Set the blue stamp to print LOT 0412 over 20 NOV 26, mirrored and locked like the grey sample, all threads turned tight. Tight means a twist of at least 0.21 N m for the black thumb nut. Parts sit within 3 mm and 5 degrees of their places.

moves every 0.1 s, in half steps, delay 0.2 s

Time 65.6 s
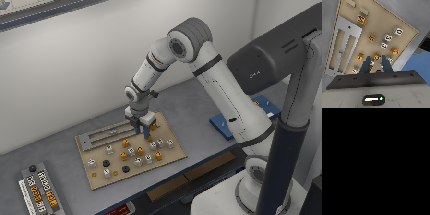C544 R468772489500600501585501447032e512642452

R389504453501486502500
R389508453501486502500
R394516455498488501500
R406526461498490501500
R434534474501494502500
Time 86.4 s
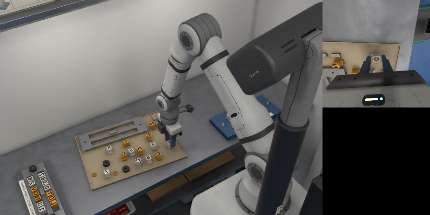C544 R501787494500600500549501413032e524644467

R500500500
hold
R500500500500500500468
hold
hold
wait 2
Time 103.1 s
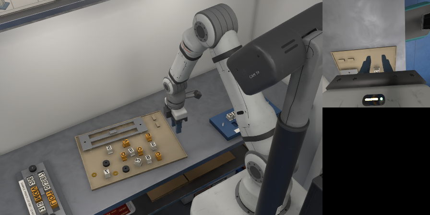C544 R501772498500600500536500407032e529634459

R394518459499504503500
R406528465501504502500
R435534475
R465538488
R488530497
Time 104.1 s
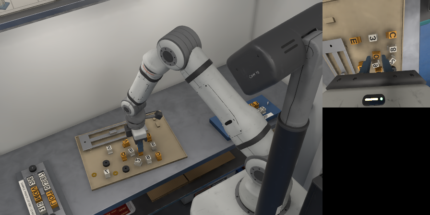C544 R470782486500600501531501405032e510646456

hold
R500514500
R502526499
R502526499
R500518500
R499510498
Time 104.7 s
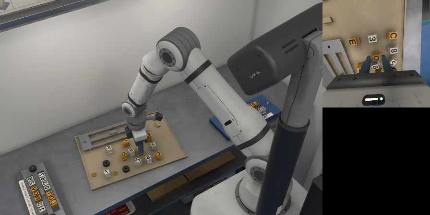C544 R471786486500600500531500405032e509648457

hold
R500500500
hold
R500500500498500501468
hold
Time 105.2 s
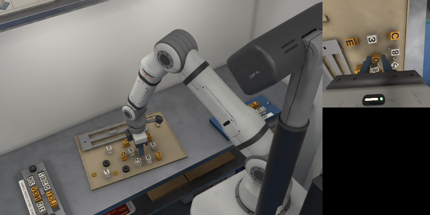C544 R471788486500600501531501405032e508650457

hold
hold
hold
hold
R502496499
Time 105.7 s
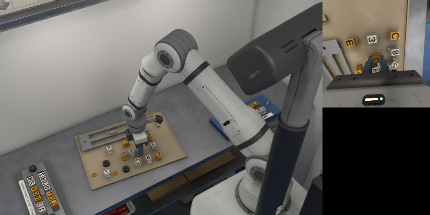C544 R470788486499600500531500405020e508650458

R502480499
R503460501
R516436506502498499500
R536422514
R567432525500498500500
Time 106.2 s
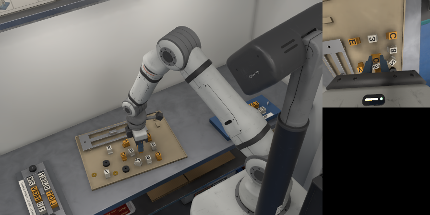C544 R472780487499600500532501405020e512644455

R595454537498496501500
R611474542499494498500
R615486543501494497500
R615494543501494497500
R615498543500494500500
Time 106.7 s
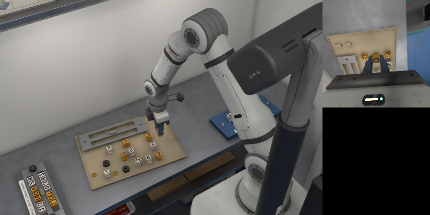C544 R497768496499600500536501407020e530632457

R616500544500494500500
R615500543501494497500
R615500543501494497500
R615500545500494500500
R616500544500494500500
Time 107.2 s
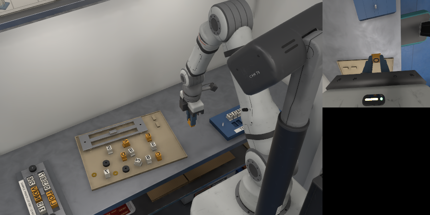C544 R528768508500600500541501409020e548630464

R615500543501494497500
R615500543501494497500
R616502544502494499500
R616508544
R614514543499496498500
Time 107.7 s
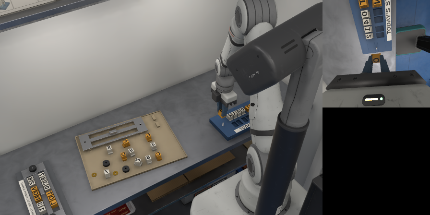C544 R560768519499600501546501411020e566631470

R603528540499496498500
R587542534502496499500
R553550519
R519550507
R501536502
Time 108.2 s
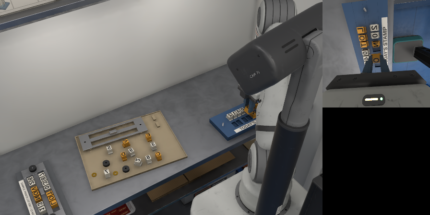C544 R585777528499600501549501413020e580640479

R498520501
R500508500
hold
hold
hold
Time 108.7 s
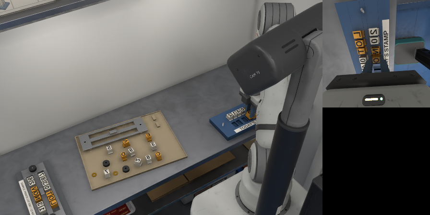C544 R585782529500600501549501413020e580643482

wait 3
R500502500
R499504498499500498500
R499508498
R500512500
R500514500
R500514500
R500508500
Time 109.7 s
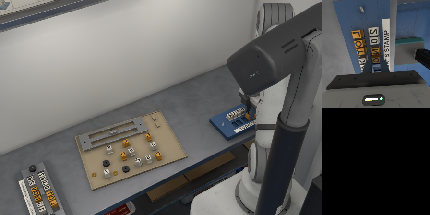C544 R585784529501600501549500413020e580645483

hold
hold
R500502500500500500512
hold
hold
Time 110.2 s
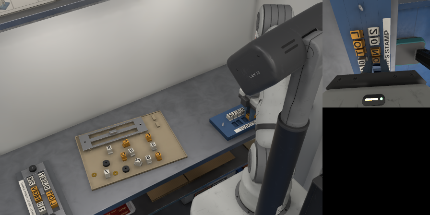C544 R585786529500600501549500413023e580646484

hold
R502488499
R502470499
R482454495500506500500
R452442487500514500500
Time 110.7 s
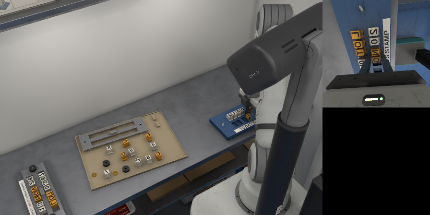C544 R585783529501600501549500413032e580644483

R420448481500524500500
R395466475498532501500
R382482472498536501500
R378492472500540500500
R377496470500542500500
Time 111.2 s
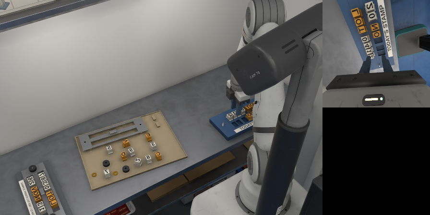C544 R563772523500600500527500404032e566635475

R379498469500544500500
R380500471501548502500
R377500470499550503500
R377500470499550503500
R377500470500548500500
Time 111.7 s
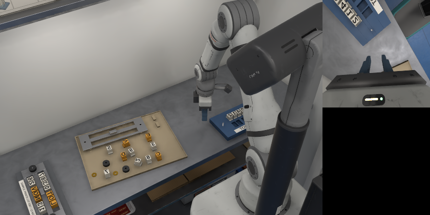C544 R529772515500600500484500401032e547634470

R378500472500548500500
R378500472501548502500
R379500469501548502500
R379500469499546503500
R378502472499544503500
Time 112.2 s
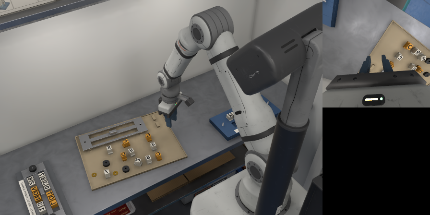C544 R496772507501600500443500418032e529638464

R378506472501542502500
R382512472501538502500
R389522471501534502500
R412532478500526500500
R445538486498518501500
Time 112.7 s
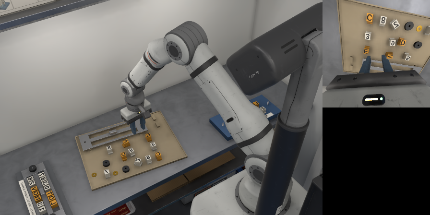C544 R464774499500600500417500445032e511647459

R473534495499510503500
R491524500
R499512498
R502506499
hold
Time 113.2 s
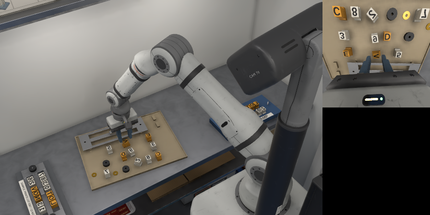C544 R455782497499600500412499452032e505655459

hold
R500498500
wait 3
R500512500
R500524500
R500526500
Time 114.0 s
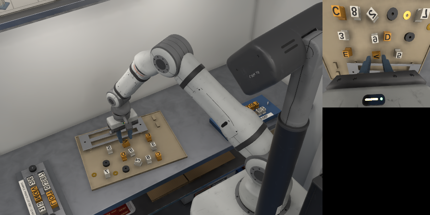C544 R456783497499600500412499452032e505655460

R499520498
R499510498
R500502500
hold
hold
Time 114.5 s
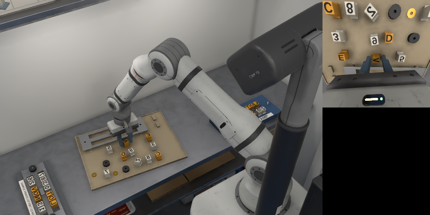C544 R456788497499600500412499452032e503658461

R500500500500500500468
hold
hold
hold
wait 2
R500496500
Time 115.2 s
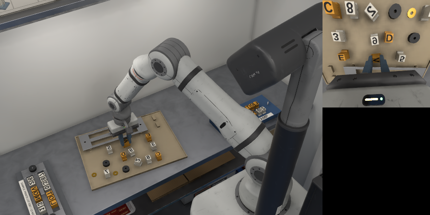C544 R456788497499600500412499452020e503658461

R500482500
R502462499500502500500
R514438502500506500500
R532426507500514500500
R565434516500522500500
R594452522499528498500
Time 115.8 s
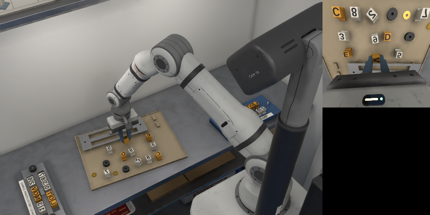C544 R457778497499600500411499455020e509649458

R610470525499534498500
R612484526499538498500
R615494527500540500500
R615498527502540499500
R615498527501542497500
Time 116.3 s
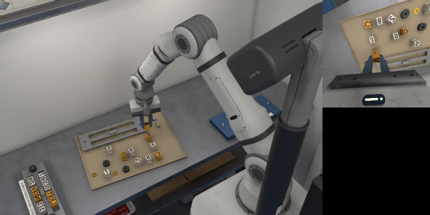C544 R484768504499600500401499484020e526637461

R615498527499544498500
R615500527500546500500
R617500526500546500500
R614498526501546497500
R614500526501544497500
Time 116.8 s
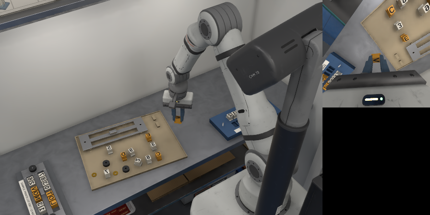C544 R516768511499600500403499526020e543633466

R615500527499544498500
R615498527500544500500
R615500527500542500500
R615504527501540497500
R615508527501536497500
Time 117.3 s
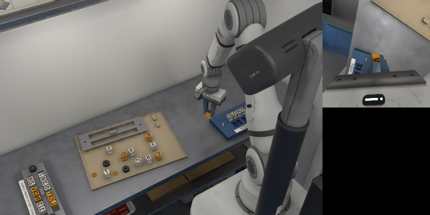C544 R547768518499600500423499563020e560631470

R610514527500534500500
R600530523500530500500
R582544519499524498500
R545548512501514497500
R515546504
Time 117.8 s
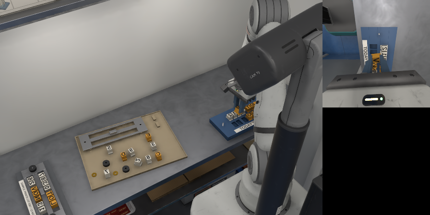C544 R576773525499600500447499585020e576637477

R500532500
R498518501500500500500
R500508500
hold
hold
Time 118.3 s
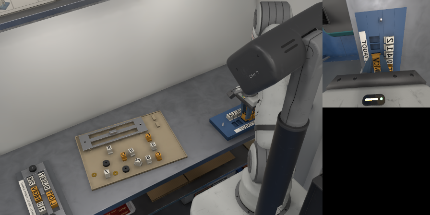C544 R580782526500600500450500587020e577642482

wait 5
R500502500
R500508500
R500512500
R500514500
R500514500
hold
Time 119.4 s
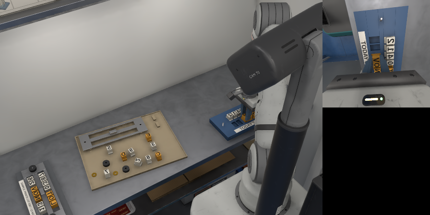C544 R580784526500600500450500587020e577643483

R500502500
hold
hold
R500500500500500500512
hold
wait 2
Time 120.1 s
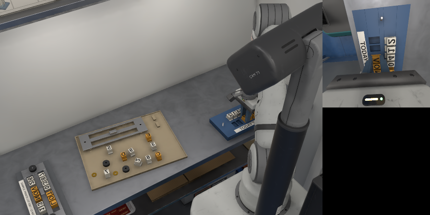C544 R580785526500600500450500587022e578645484

hold
hold
R500490500
R500474500
R488458493500498500500
R464446480500494500500
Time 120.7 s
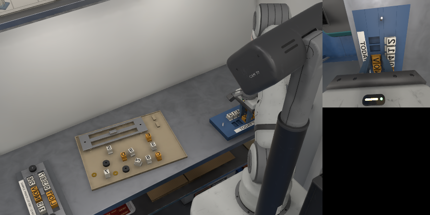C544 R580784526500600500450500587032e577643482

R434448469500490500500
R411464458500486500500
R397480451500484500500
R394490449500482500500
R393496447498480501500
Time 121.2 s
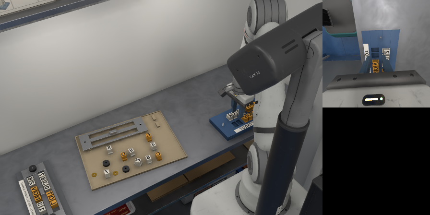C544 R564773518500600500443500582032e566633472

R394498449499480503500
R394500449499478503500
R394500449500478500500
R394500449500478500500
R393500447499478503500
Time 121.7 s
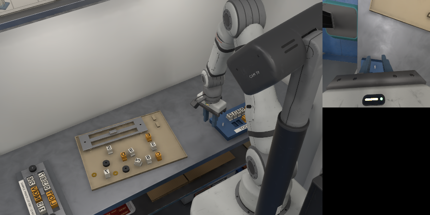C544 R535772504500600500428500570032e548630465

R393500447499478503500
R394500449498478501500
R394502449498480501500
R392502450501480502500
R392504450501480502500
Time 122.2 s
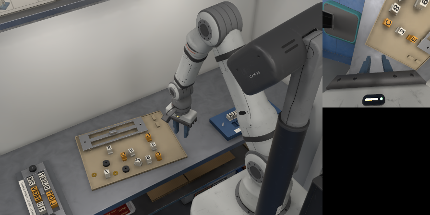C544 R506772490500600500416500554032e531631456

R394508449498482501500
R399514451498484501500
R406524456501486502500
R428532465501490502500
R457536479498492501500
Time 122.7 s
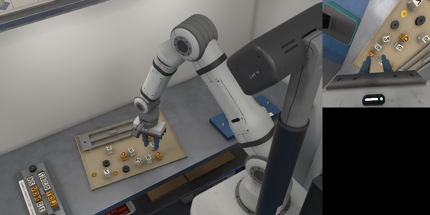C544 R478774476500600500408500539032e515637448

R480532492
R493522499
R498512501
R500504500
hold
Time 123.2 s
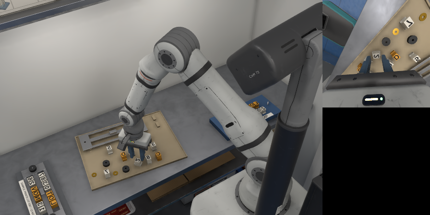C544 R469782472500600500406500534032e508643448

hold
hold
hold
R500512500
R500524500
R500528500500498500500
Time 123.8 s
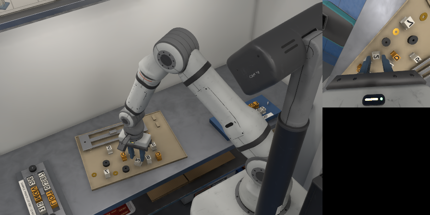C544 R469783472499600500406499534032e508644449

R502520499
R502510499
hold
hold
hold
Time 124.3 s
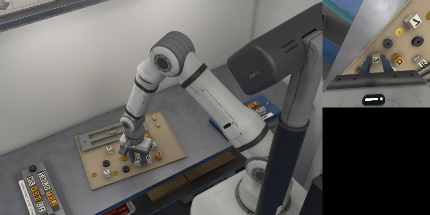C544 R470788472499600500406499533032e505647450

R500498500500500500468
hold
R500500500
hold
hold
hold
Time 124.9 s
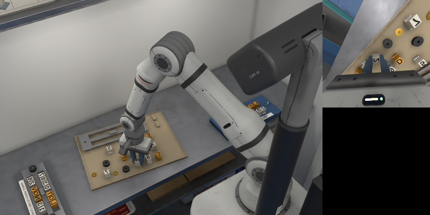C544 R469788472499600500406499533020e506647450

R500490500
R500474500
R508450503500494500500
R520426510500482500500
R546424522500468500500
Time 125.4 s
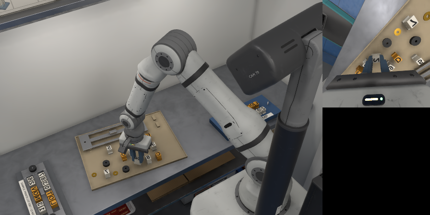C544 R470782473499600500405499532020e509643448

R578442538500454500500
R600466548499442498500
R608480550499434498500
R608490550499430498500
R606496551499426498500
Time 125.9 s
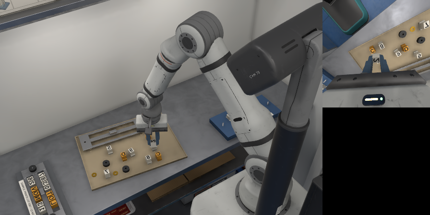C544 R491768483499600499401499486020e526630450

R606500551502424499500
R604500550502424499500
R603500549499424498500
R601500549499424498500
R601502549502426499500
